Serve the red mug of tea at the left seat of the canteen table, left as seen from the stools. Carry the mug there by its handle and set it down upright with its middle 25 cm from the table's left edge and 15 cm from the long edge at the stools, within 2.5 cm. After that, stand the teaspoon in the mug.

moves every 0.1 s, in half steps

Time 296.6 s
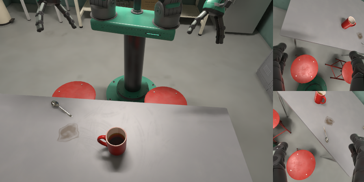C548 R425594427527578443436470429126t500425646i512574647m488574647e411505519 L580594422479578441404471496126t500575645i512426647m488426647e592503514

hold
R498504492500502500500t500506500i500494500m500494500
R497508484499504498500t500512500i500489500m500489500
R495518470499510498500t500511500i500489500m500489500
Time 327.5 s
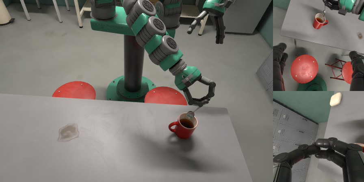C548 R571617351570551449432569476000t500495628i512503631m488500628e498557439 L580594422479578441404471496126t500575645i512426647m488426647e592503514

hold
hold
R500510500
R502522499501500502500
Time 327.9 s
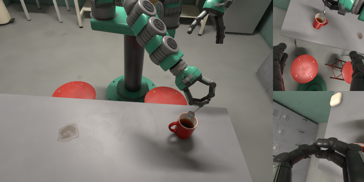C548 R572618351570550449432569476000t500495628i512503631m488500628e498557439 L580594422479578441404471496126t500575645i512426647m488426647e592503514

R503542497501500504500
R505558496502502506500
R505564496502502508500
R505562496502502508500
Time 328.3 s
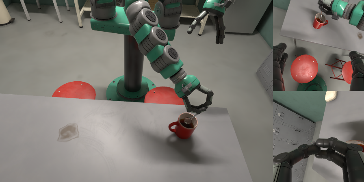C548 R573630351567554450429567477000t500495628i512503631m488500628e501564437 L580594422479578441404471496126t500575645i512426647m488426647e592503514

R503554495502502508500
R501544498
R501534498501500504500
R502528499
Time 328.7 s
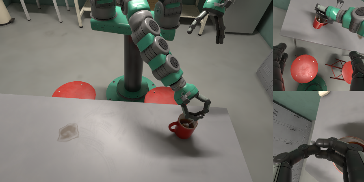C548 R573640350565558450426564479000t500495628i512503631m488500628e503571435 L580594422479578441404471496126t500575645i512426647m488426647e592503514

R502522499501502502500
R502518499501502502500
R502510499501500502500
hold
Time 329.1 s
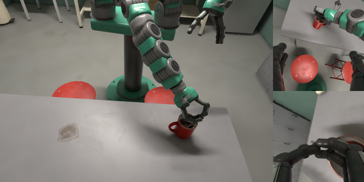C548 R573644350564559450425563479000t500495628i512503631m488500628e504573435 L580594422479578441404471496126t500575645i512426647m488426647e592503514

hold
Ri500485488
Rt500508496i500488492m500494497
Rt500503499i500496498m500498499
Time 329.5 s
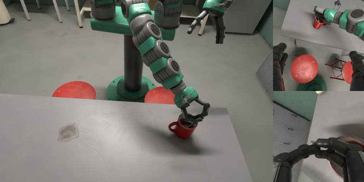C548 R573644350564559450425563479000t500495628i512503631m488500628e504573435 L580594422479578441404471496126t500575645i512426647m488426647e592503514

Rt500499500i500501500m500501500
Rt500499500
Rt500498499i500502499m500501499
Rt500498499i500502499m500502499
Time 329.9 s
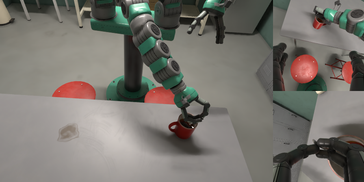C548 R573644350564559450425563479000t500493629i512506631m488502629e504573435 L580594422479578441404471496126t500575645i512426647m488426647e592503514

Rt500494500i500506499m500507500
Rt500491502i500511499m500511501
Rt500493501i500509500m500511502
Ri500505500
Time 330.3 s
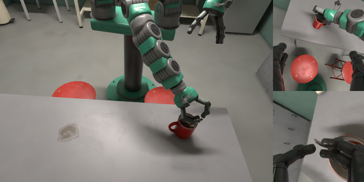C548 R573644350564559450425563479010t500485630i512514630m488511629e504573435 L580594422479578441404471496126t500575645i512426647m488426647e592503514

Ri500501500
Ri500499500
hold
hold
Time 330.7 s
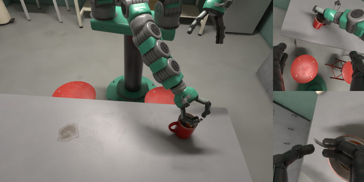C548 R573644350564559450425563479014t500484629i512515630m488514630e504573435 L580594422479578441404471496126t500575645i512426647m488426647e592503514

R499500502
R495496504
R490488507
R482474516
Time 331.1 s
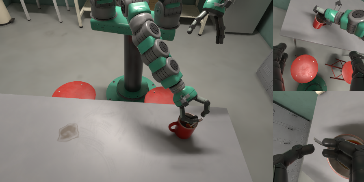C548 R572643351564559450425563479014t500484629i512515630m488514630e504572435 L580594422479578441404471496126t500575645i512426647m488426647e592503514

R473462522t500497500i500503500m500503500
R462452528503500503500t500492500i500509500m500509500
R456448534506500507500t500487500i500514500m500514500
R454440534507498510500t500487501i500513500m500513500
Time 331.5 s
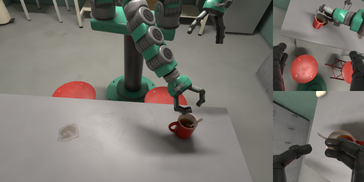C548 R566635355563560450425563480023t500479629i512520630m488519630e498558440 L580594422478578441405471496126t500575645i512426647m488426647e592503514

R448448536511498516500
R446446537514498521500
R447450532517500522500
R452454529514500521500
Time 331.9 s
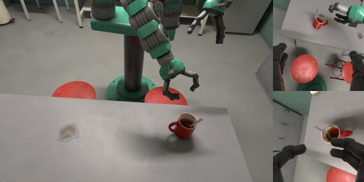C548 R554622364554572456417554485045t500468630i512530631m488530630e494543447 L580594422479578441404471496126t500575645i512426647m488426647e592503514

R459462524514498519500t500500499
R472478519510498514500
R482486509507500508500
R491492505
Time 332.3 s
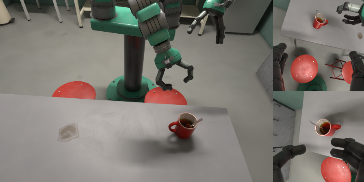C548 R547616369546580461412546488045t500468629i512531631m488530630e493537450 L580594422479578441404471496126t500575645i512426647m488426647e592503514

hold
hold
hold
R499500498
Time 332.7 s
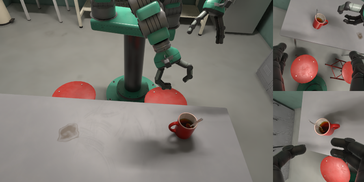C548 R547616369546580462412545488045t500468629i512531631m488530630e493537450 L580594422479578441404471496126t500575645i512426647m488426647e592503514

hold
hold
hold
hold
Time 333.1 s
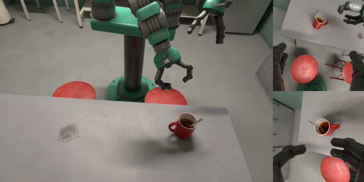C548 R546616369546580462412545488045t500468629i512531631m488530630e492537450 L580594422479578441404471496126t500575645i512426647m488426647e592503514

hold
hold
hold
hold
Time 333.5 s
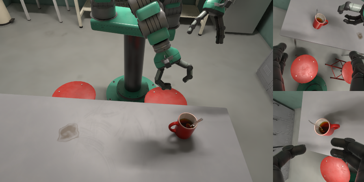C548 R546616369546580462412545488045t500468629i512531631m488530630e492537450 L580594422479578441404471496126t500575645i512426647m488426647e592503514

hold
hold
hold
hold
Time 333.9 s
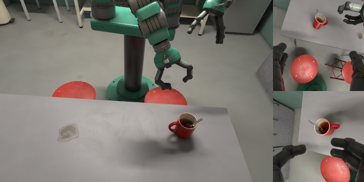C548 R546616369546580462412545488045t500468629i512531631m488530630e492537450 L580594422479578441404471496126t500575645i512426647m488426647e592503514

done
